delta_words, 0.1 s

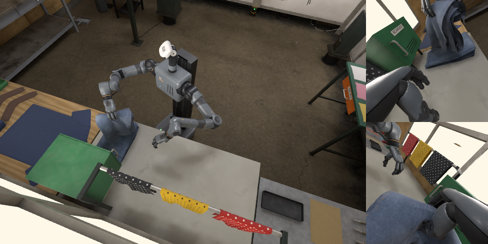R -441 1151 723, 7 97 -23, 29 -24 -93, 18, tips 10 28 124, 25 60 125, 6 63 126, -14 66 121. L -104 1249 568, 0 100 1, 97 0 24, 62, tips 17 -7 123, 27 -86 124, 6 -86 124, -16 -86 121. Base. Camera 2290, 4 86 51, 100 -5 0

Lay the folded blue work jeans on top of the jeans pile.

R left 19 up 1 near 24 tipnear 1 cw 6 close 15t512545479i498476489m500482492r500495499 L right 1 away 1 close 1t500499500i500501500m500501500r500501500 B500500500
